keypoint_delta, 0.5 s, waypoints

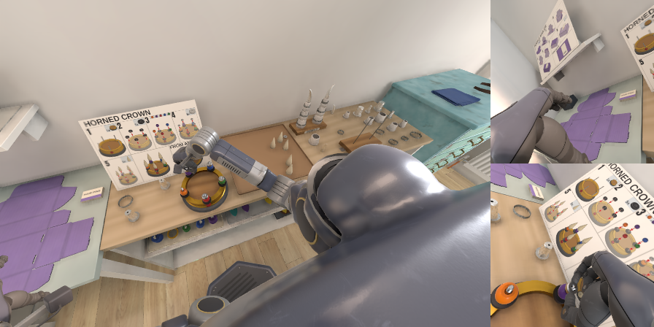R -235 543 396, -4 100 1, -88 -4 46, 8, tips 18 31 106, 18 62 109, 6 45 64, -10 42 57, -22 41 52. L -484 433 21, -46 83 33, 67 56 -49, 96, tips 15 12 123, 21 -106 124, 4 -106 125, -13 -107 122, -28 -104 102. Base. Head -37 52. Camera 635, 0 78 62, 100 0 0

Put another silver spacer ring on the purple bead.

R501505500506500497492499503t500495501i500504500m500500501r500500501l501499501 L500500500 B500500500
